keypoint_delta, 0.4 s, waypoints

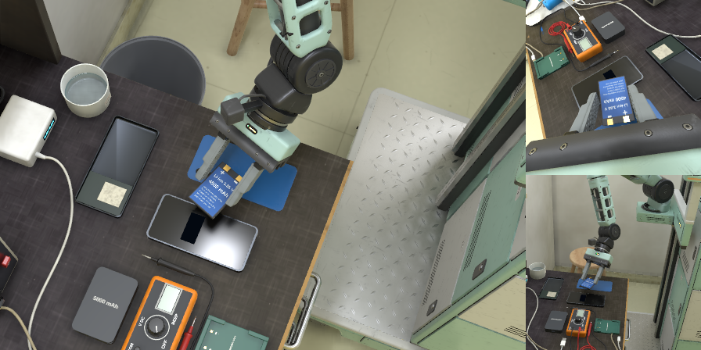R 6 1096 400, -48 68 -55, -75 0 66, 47. Camera 1161, 6 93 35, 100 -6 0

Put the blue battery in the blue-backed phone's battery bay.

R373510580561500491546501446
